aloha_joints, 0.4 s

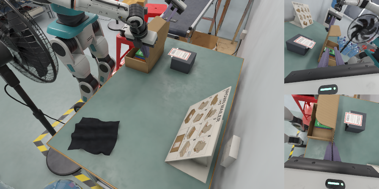R joints 92 39 -113 74 123 -57 -65, 550 -171 879, 1 43 -90, 100 -5 -2, 2. L joints 49 24 -25 41 104 -99 -64, 537 146 910, -14 -93 -33, -84 -6 54, 22. Torso joints 390. Base. Camera 813 -830 1390, -26 60 -75, 92 40 0
[0.854, 0.418, -0.443, 0.708, 1.810, -1.735, -1.113, 0.17, 1.606, 0.677, -1.973, 1.296, 2.138, -0.997, -1.127, 0.02, 0.390, 0.000, 0.000, 0.000]

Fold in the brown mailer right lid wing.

[0.891, 0.434, -0.483, 0.764, 1.746, -1.733, -1.129, 0.20, 1.607, 0.678, -1.974, 1.298, 2.137, -0.997, -1.125, 0.00, 0.390, 0.000, 0.000, -0.001]
